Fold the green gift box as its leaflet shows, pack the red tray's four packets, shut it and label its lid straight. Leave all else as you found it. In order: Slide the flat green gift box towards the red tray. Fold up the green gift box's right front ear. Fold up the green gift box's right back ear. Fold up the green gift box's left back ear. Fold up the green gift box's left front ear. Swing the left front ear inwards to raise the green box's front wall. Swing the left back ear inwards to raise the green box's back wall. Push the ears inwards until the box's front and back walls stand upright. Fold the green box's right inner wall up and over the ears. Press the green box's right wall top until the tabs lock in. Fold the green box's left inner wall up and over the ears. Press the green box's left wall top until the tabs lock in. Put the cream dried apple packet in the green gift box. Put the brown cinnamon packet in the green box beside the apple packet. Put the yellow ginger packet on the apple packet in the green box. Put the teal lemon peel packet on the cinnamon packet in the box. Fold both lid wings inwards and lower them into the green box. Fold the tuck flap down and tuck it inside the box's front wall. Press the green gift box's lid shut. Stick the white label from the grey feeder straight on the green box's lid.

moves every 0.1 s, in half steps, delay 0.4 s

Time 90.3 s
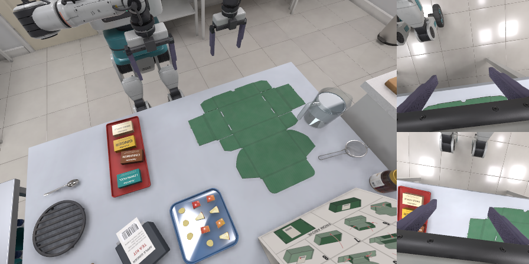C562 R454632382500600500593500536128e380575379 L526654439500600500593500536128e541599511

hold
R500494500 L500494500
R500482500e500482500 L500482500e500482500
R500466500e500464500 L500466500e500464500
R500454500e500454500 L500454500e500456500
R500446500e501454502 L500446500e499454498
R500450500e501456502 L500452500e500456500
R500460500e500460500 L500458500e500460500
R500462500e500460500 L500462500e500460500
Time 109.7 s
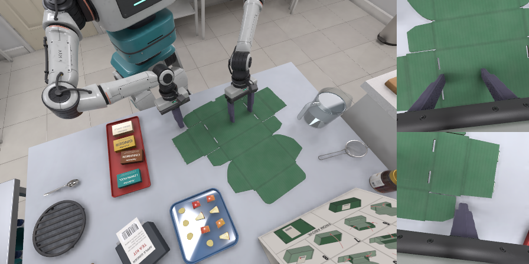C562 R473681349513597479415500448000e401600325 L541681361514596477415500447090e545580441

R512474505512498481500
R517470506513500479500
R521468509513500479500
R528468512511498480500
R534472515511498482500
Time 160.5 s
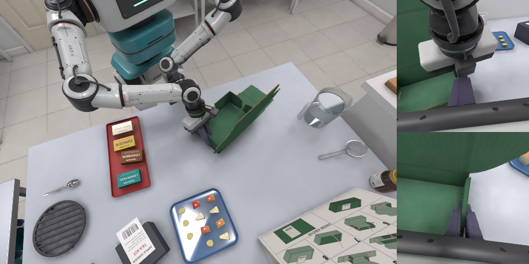C562 R504678326525593474427500431010e416598328 L495660336544548424414500449000e523591418

R499524503 L491528505
R499522503 L491524505
L493524504
hold
hold
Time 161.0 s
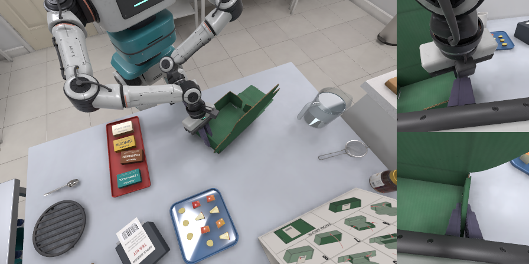C562 R504679326524594474427500431009e417598328 L495660336544549425414500450000e523591418

R499526503501500502504 L497536502507502505500e496502498
R499530503 L497546502e494512497
R501534502 L497554502
R501538502 L495560503
R501538502500500500504
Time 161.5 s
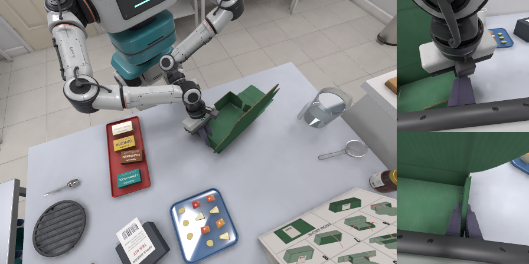C562 R504679326524594475427500431009e416598328 L494660337543552426413500450000e524590418

R501540502 L494560506
hold
R501536502498500501500 L492556507
R501526502 L492542507
R501516502 L492526507
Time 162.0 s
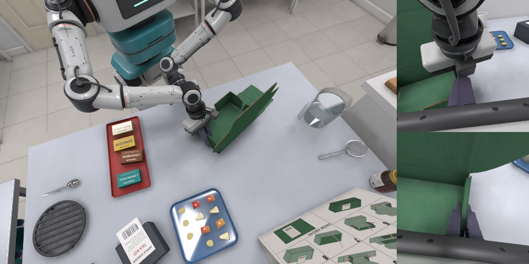C562 R504680326524594475427501431010e416599328 L495660336544548424413500450000e523591418

R501514502 L495522503
hold
hold
R501512502497500499490 L499516505500492516500
L501512509493484527500
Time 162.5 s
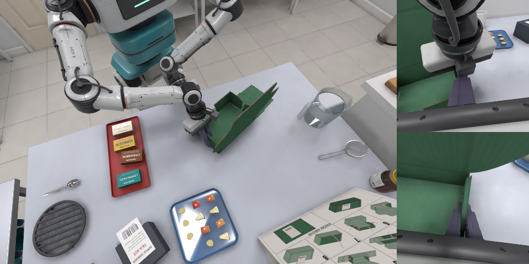C562 R504680326523594476427500431009e416599328 L494660337543550425413500450000e523590418

R501510502 L503508510490480531500
R503508501500500500500 L503502510490480531500e515514514
L503496510487480530500
L505490513485480527500
R500506500 L507490537496486514500
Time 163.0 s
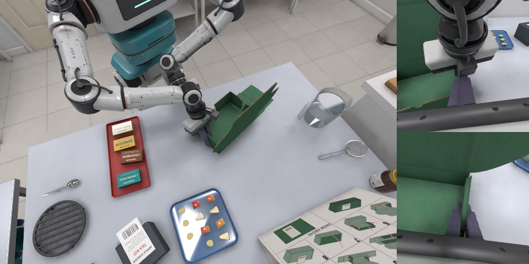C562 R504680326524594475427500431009e416599328 L494661338542553426416491446000e525591419

L511486560507496500500
L527488563517502497500
L547492558521504497500e547460542
L569492560527504498500e556448558
L585492564531504501500e562444575
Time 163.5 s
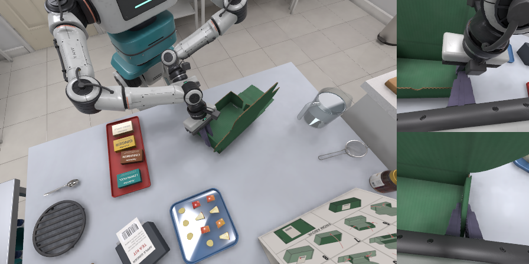C562 R504680326524594475427500431009e417599328 L495659343542556428431468435000e529595424

L592494560530504504500e557446587
L596496556529502506500e550452591
L597502553527502507500e541462592
L599506552526502508500e532472588
L599512552527500510500e523478581
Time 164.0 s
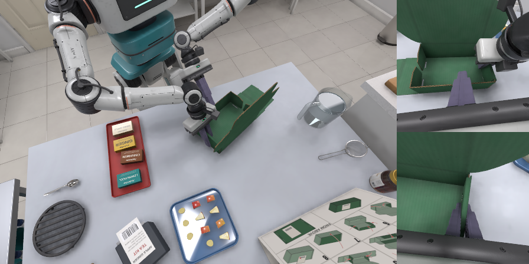C562 R504680326524594475427500431009e417599328 L509656360540569440429483432000e543584438

L600514549524500509500e517482573
L597516548522502510500
L598518550519500510500
L596524551516500507500
L593530553513502506500
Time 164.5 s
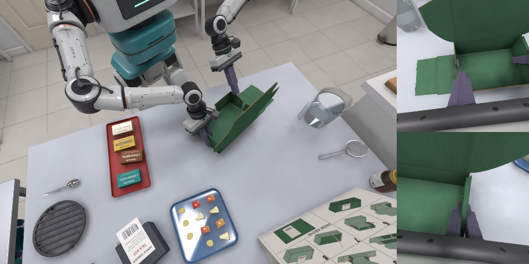C562 R504680326524594475428500431009e417599328 L536656375533585458428494431000e553574462

L591534554509500504500e504512546
L588536553505500501500e502512543
L578534548e500512537
L561528539503500501500
L535514521
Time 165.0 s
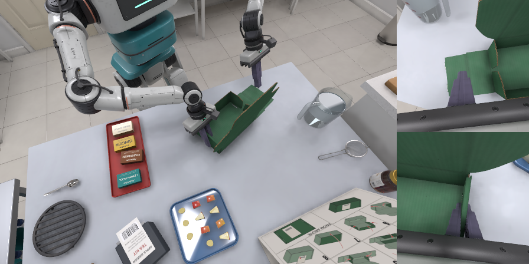C562 R504680326524594475427500431009e417599328 L562662388525593472428499431000e555575478

hold
hold
hold
L500502500
hold
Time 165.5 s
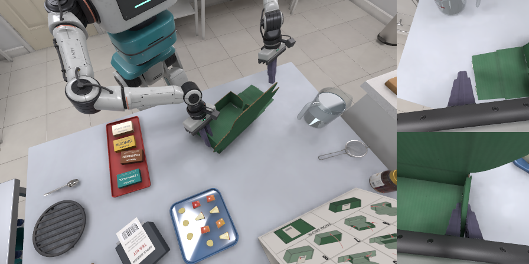C562 R504680326524594475427500431009e417599328 L580669400523594475428500431000e555578486

hold
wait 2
L501520502500500500540
L504538502
L506546503
L506542503
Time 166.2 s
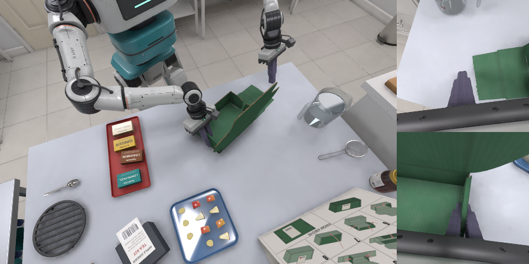C562 R504680326524594475427500431009e417599328 L580669400524594475428500431000e555578486

L503540501
L498534497
L489520488
L484506484
L484500484498500504500
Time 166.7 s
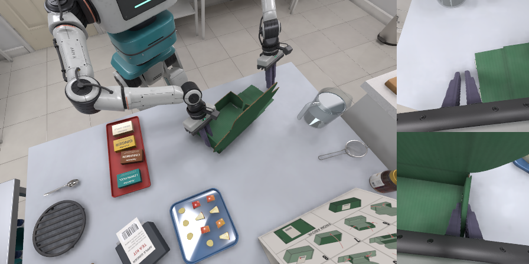C562 R504680326524594475427500431009e417599328 L581679401524594475428500431022e556582484

L486490487493502508500
L492480491488502511500
L491474489484500516500
L486472487481500520500
L481468483480500521500
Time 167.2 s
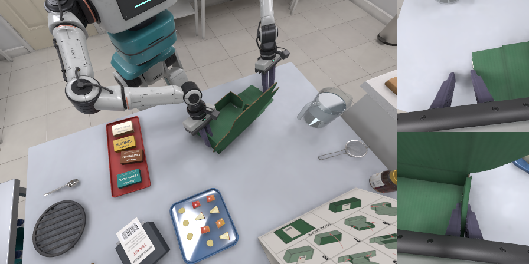C562 R504680326524594475427500431009e417599328 L579681399523594475428499431039e556584482

L477470476478502522500e498500524
L472474472478502522500
L468482468481500520500
L464492465485500518500
L464506465489502513500
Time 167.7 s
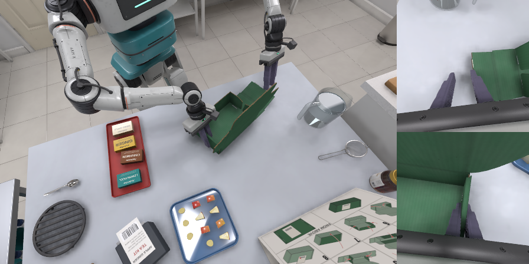C562 R504680325524594475427500431009e416599328 L577674397509592461430478432038e555584490

L466516469490502510500
L472530475492500507500
L481534479494500506500
L483526482496500505500
L486510487498500504500
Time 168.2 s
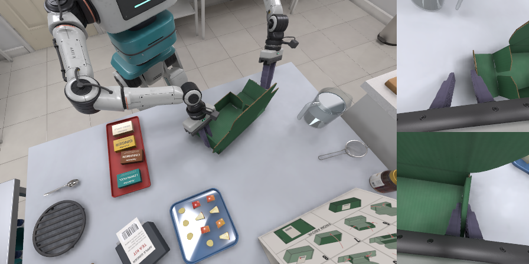C562 R504680325524594475427500431009e416599328 L569672389495586449434459437040e555586492

L484482488
L478458482
L470448471
L459452461e504470475
L453462453
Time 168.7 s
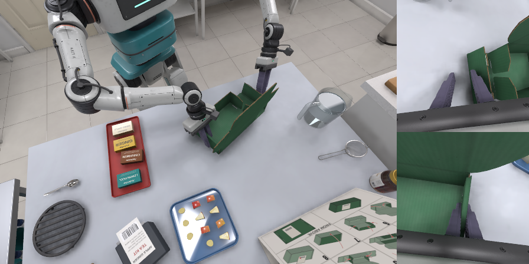C562 R504680325524594474427500431009e417599328 L565676385492583445436453439039e555590489

L448474449
L444488447
L447502447
L460516454504500495500
L475526464508500491500
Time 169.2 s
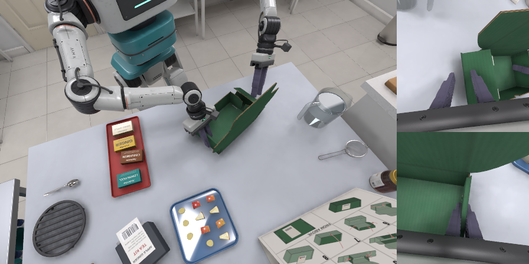C562 R504680325524594474427500431009e416599328 L555665376492583445436453439040e556584485

L490532478518500483500
L497538490524500477500
L501536497525500472500e482480428
L504534502527500471500e476482422
L506530503526498473500e474486430
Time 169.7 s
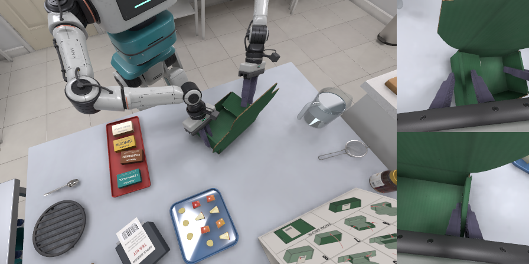C562 R504680325524594474427500432009e417599328 L544666364495585448434458438040e555582471

L506526503523498475500
L505518501514500485500
hold
L504502502
R499506503501498502500
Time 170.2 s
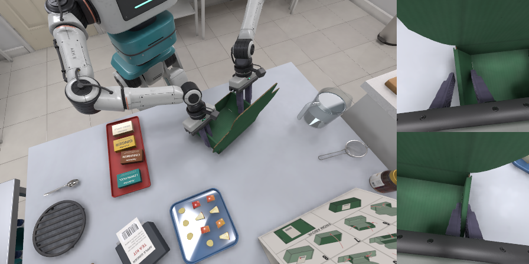C562 R504680325524594474427500432009e417599328 L544675364517594469428490431040e550578451

hold
R498506501501498502511 L502500499502500499460
L503500501
L504502502502500496500
L506502503502500496500
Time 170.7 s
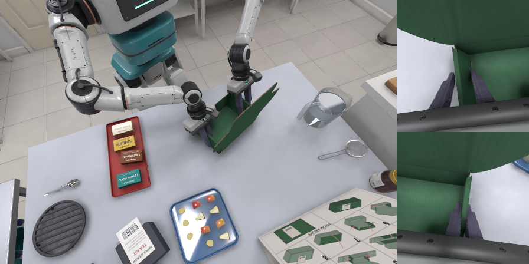C562 R504680326524594475427500431009e416599328 L545676364521594473428496431040e548578447

R498502501 L506502503502500496500
R496486505
R492466509
R487442514e485466490
R483426519e484456488
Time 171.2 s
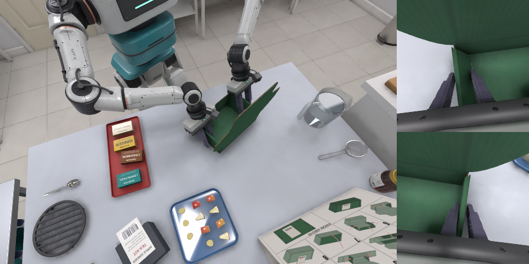C562 R504680326524594475428500431020e416599328 L545676364523594474427499431040e547578446

R485420530497500495500 L501508502503500498500
R492430542494502490500 L499512503
R505454550490502483500 L498510501
R519480558486502476500 L498512501
R525494564484502472500 L498514501
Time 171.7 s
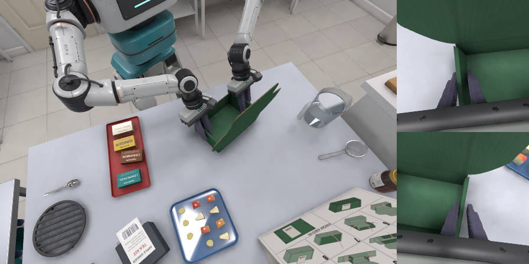C562 R501667330524594475428500431020e414593326 L546676365523594474427498431022e547577446

R527496563481502471500
R529494562481502471500
R525494560484502472500
R520494551488502475500e538522522
R515496535492502482500
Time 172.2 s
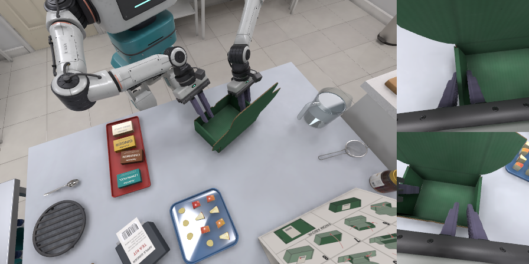C562 R504658345542583463427507432020e414591326 L546676365523594474427498431020e547578446

R510498517495502491500
hold
hold
hold
hold
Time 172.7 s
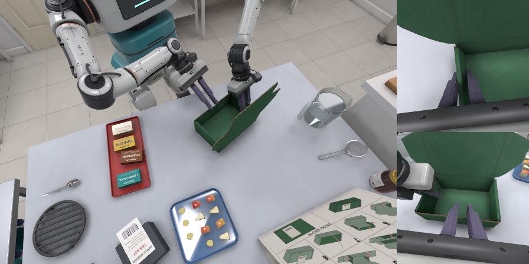C562 R509656358558567453428514432020e424598331 L546676365523594474427498431020e547578446

hold
R500502496
hold
R501502497
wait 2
L500508500501500502500
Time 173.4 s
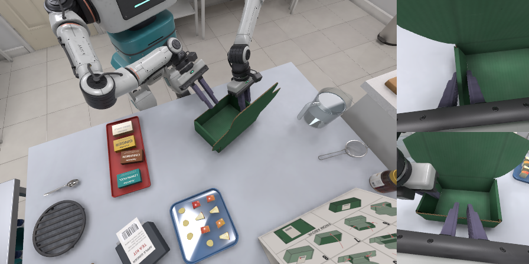C562 R509656358558566452428514432020e425599332 L546676365523594474427498431020e547578446

L501502502499500503500
L501500502498502504500
L503498501498500504500
hold
L500498500
hold
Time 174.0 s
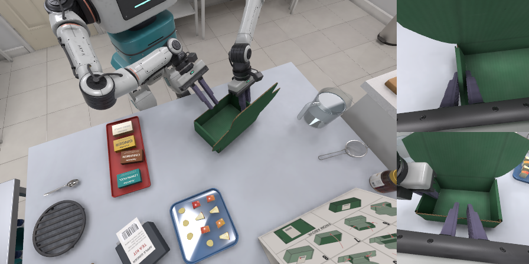C562 R509656358558566452428514432020e425599332 L546676365521594472427496432014e548578447

hold
hold
hold
hold
L500496500
hold
